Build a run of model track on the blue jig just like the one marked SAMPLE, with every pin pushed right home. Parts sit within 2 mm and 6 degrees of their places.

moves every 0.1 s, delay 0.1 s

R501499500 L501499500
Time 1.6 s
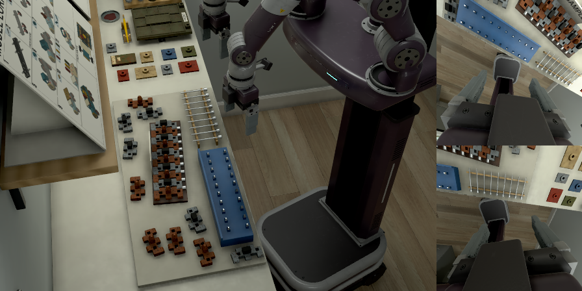C547 R494774611501600500448500586094e524654618 L510776534500600500449500586094e555665540

B503501495
B512505482
B523509464
R499500497 L499501497 B533512448
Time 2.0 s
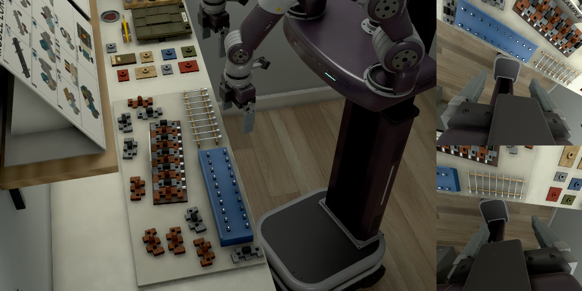C547 R494774613501600500451501587094e523654618 L507775536499600499451500587094e553666539

B540514438
B543515434
B542515435
B537513443
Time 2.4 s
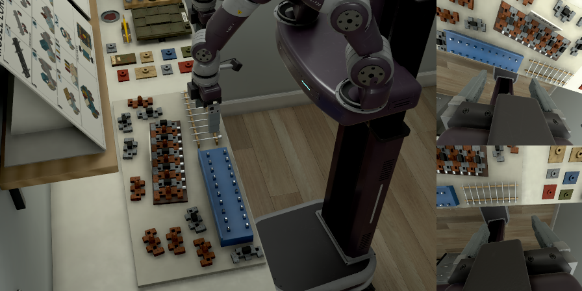C547 R486774616501600500467500594094e517654617 L485776538500600500468500595094e534666535

B529511454
B518507472
hold
hold
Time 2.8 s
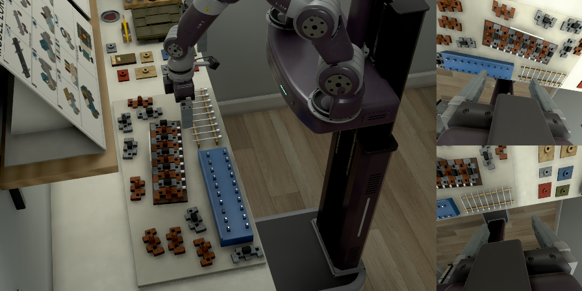C547 R482774620501600500478500598094e513654617 L473776542500600500478500598094e518665533

hold
hold
hold
R499492498 L500500490500500500460
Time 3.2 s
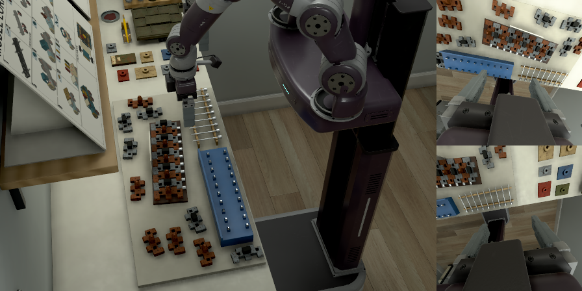C547 R483774620501600500478501598094e513654617 L474776543500600500478500598094e518665533

R502482499 L504499480500499500460
R507473498500500501500 L509499463500499500460
R511470497 L513499447500498500469
R509479497 L514499436500498500500
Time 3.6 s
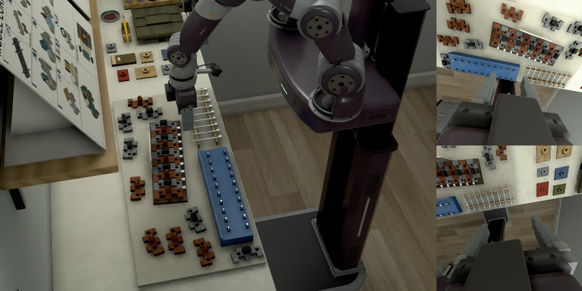C547 R484766620500600500478500598094e519650617 L475776532500600500477500597040e519664529

R504491498 L513499430500497500500
R500498499 L512500429
L512500429499497500500
L513499429
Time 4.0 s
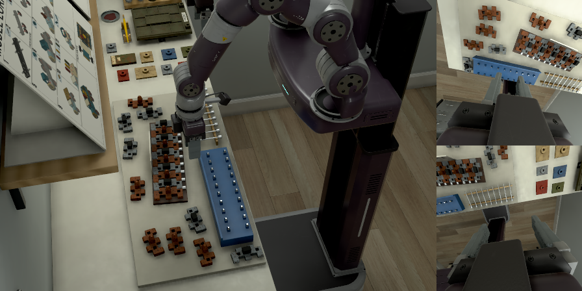C547 R485762619500600500478500598094e525648616 L480776504500600501474499597034e521663514

L514499430499497500500
L513499435
L511500443498498499500
L508504459
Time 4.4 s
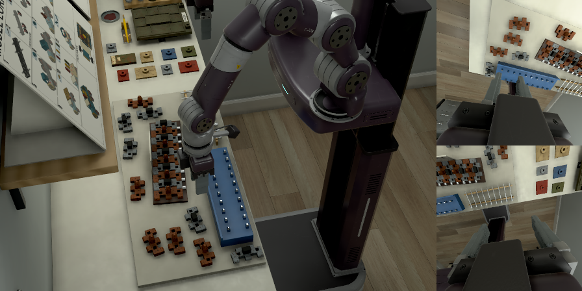C547 R485762619501600500478500598094e525648616 L486776476500600502471498596034e524664499

L505507476499499500500
L503505490
L501501497
hold
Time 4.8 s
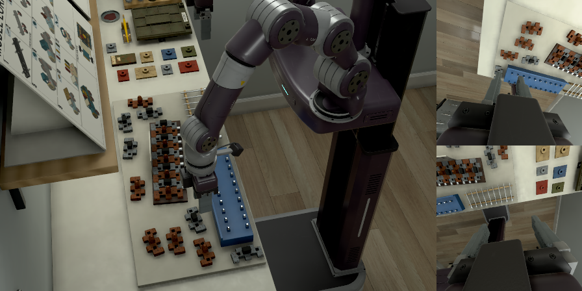C547 R485762619501600500478500598094e525648616 L487778467500600501470499595034e524667492

L501499500499500500500
L501499500
hold
hold
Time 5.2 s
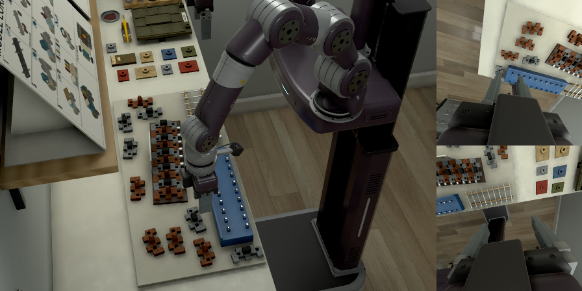C547 R485762619501600500478500598094e525648616 L487778467500600500470500595034e524667492

hold
R502499501 L502499501
R503499501 L502498501
hold
hold
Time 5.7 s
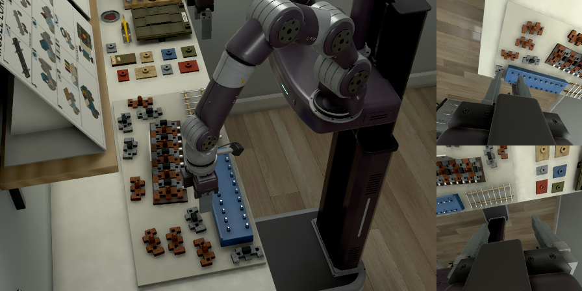C547 R486762619501600500478500598094e525648616 L487778467500600500470500595034e524667492

hold
hold
R501503501e501503500 L501503501e499503500
R501509501e501509500 L501509501e499509500
R501515501e501516500 L501515501e500517500
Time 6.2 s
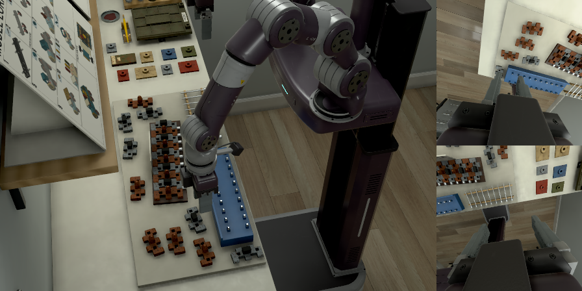C547 R486763619501600500478500598094e525648616 L487778467500600500470500595034e524667492

R501521500e499520500 L501521500e499522500
R501526500e496523500 L501526500e498525498
R501526500e496523500 L501526500e498525499
R501523501e499522500 L501522501e499523500
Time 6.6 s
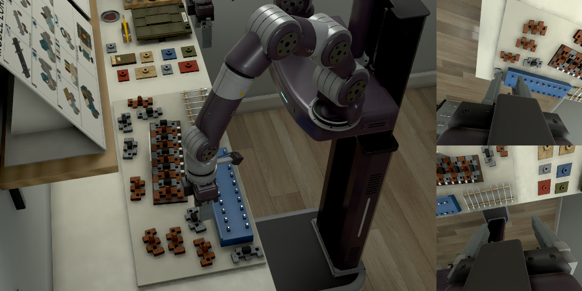C547 R486772619501600500478500598094e524656616 L487787467500600500470500595034e524676492

R502521501e501521500 L501520501e500521500
R501520501e501521500 L502520501e500521500
R501520500e501521500 L502521501e500522500
R501520500e501521500 L501520500e500522500
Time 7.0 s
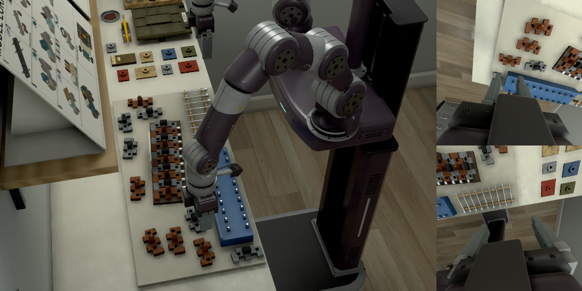C547 R486781619501600500478500598094e524666616 L487797467500600500470500595034e523685492

R501520500e501521500 L500520500e500521500
R501521501e500521500 L501520500e500522500
R501521501e500521500 L501520501e500521500
R501521501e499521500 L501521501e499522500
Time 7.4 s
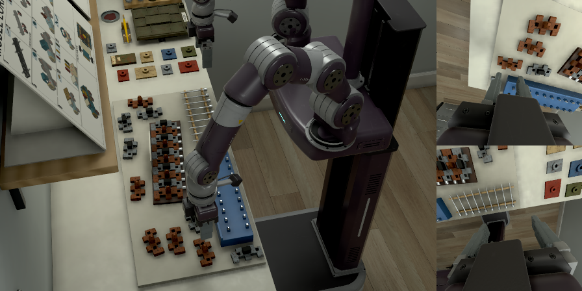C547 R486790619501600500478500598094e524675616 L487806467500600500470500595034e523694492

R501520500e500521500 L501520501e500521500
R501517500e503519499 L501516500e501519501
R501511500e506516499 L501510500e503515502
L501505500
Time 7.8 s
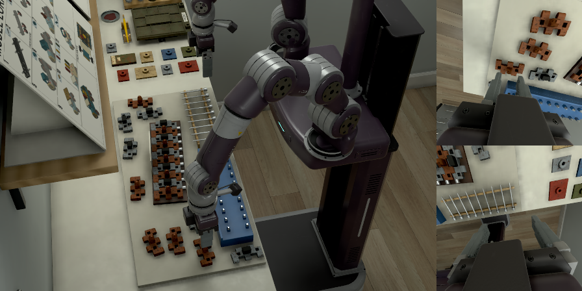C547 R486798619501600500478500598094e524683616 L487814467500600500470500595034e524703492

R501501501
hold
hold
hold
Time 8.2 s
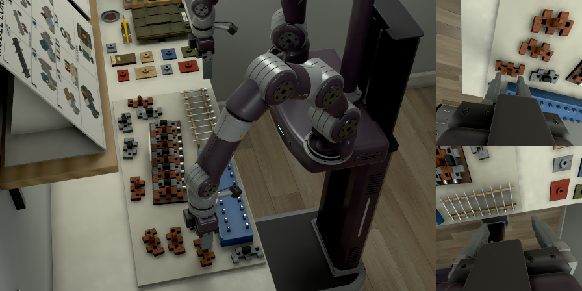C547 R486800619501600500478500598094e525685616 L487815467500600500470500595034e524705492

L501509500
L501519500
L501524500
L500522500
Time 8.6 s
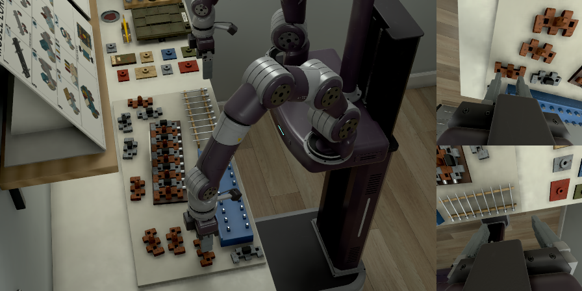C547 R486800619501600500478500598094e525685616 L487819467500600500470500595034e522707491

L501514501
L501506501500500500466
hold
hold
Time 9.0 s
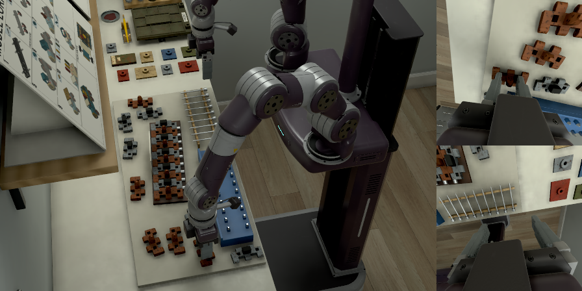C547 R486800619501600500478500598094e525685616 L487826467500600501470500595020e520711489

hold
L501498500
L502491501499498500500
L504482502499494500500
L508468506500484500500
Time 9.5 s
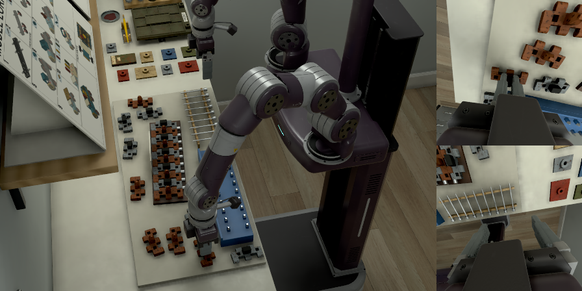C547 R486800619501600500478500598094e525685616 L487825467500600500469500595013e520710489

L514459509501473500500
L520465513500460500500
L525478516500451500500
L527490518501446499500
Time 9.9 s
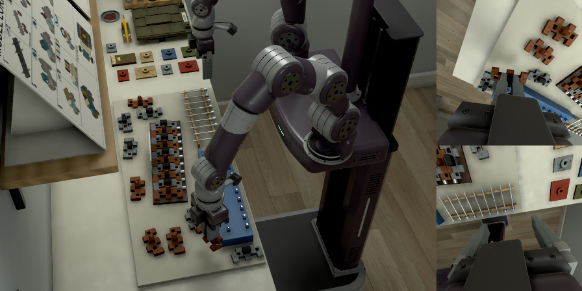C547 R486800619501600500478500598094e525685616 L492811470499600500437500577013e529700495

L527496518501445499500
L525499516501449499500
R501499500 L522500514500456500500
L517500510500468500500
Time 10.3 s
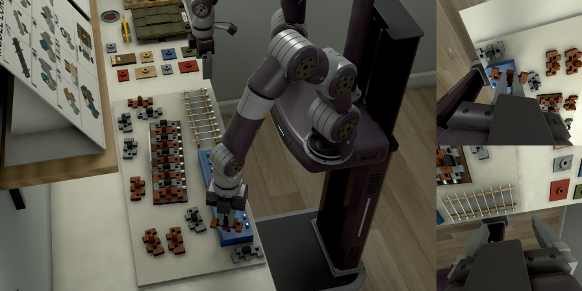C547 R486800619501600500478500598094e525685616 L503809477500600500401500512013e536694500

L511499506500481500500
L506499503500490500500
L502499501500497500500
hold
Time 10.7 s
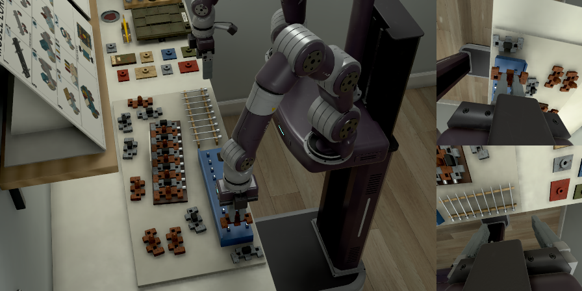C547 R486800619501600500478500598094e525685616 L508809480499600500402499479013e539693502

hold
hold
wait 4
L500499500501500500500
L501500499501500501500
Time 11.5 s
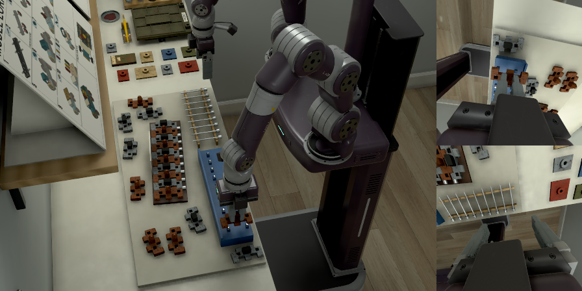C547 R486800619501600500478500598094e525685616 L507809480500600500402500479013e539693502

L501504499501500502500
L502509500502500502500
L502515500
L501520500
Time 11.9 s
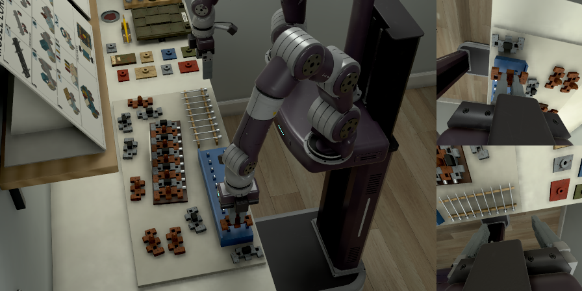C547 R486800619501600500478500598094e525685616 L508811480498600503402498479013e538694500

L501519501
L501513501
hold
L500501500500500500517
